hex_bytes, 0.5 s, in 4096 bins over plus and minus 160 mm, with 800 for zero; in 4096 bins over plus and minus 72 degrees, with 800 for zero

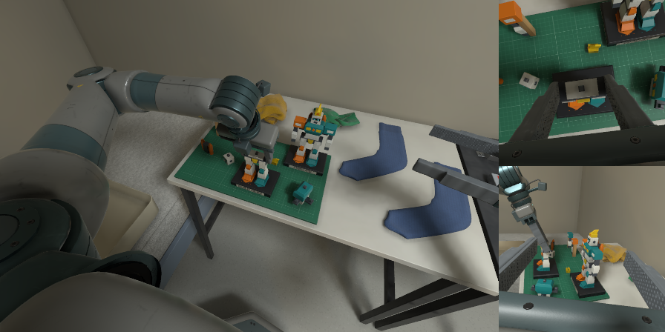R 359 309 323, -76 7 65, 65 4 76, 128. L 20 449 441, 17 90 40, 92 0 -39, 65. Camera 569, 0 75 66, 100 0 0

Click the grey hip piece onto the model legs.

8017F28088008008000007FD7FB7EA8067FC80761A
